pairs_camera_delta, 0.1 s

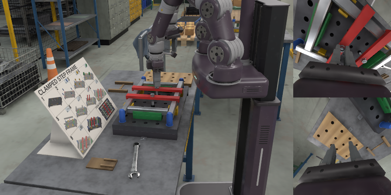R 135 -262 1728, 3 91 41, -76 29 -58, 42. L 49 -68 1473, 3 91 40, 17 39 -90, 16. Base. Camera 643, -3 -91 -40

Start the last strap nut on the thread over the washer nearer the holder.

R: position x=+0 y=+0 z=+0 rotation rx=+0.1 ry=+0.0 rz=+0.0 | L: position x=+0 y=+1 z=+0 rotation rx=+0.9 ry=+25.2 rz=+11.1 grip=-8 | base forward=+0 left=+0 turn_left=+0.0
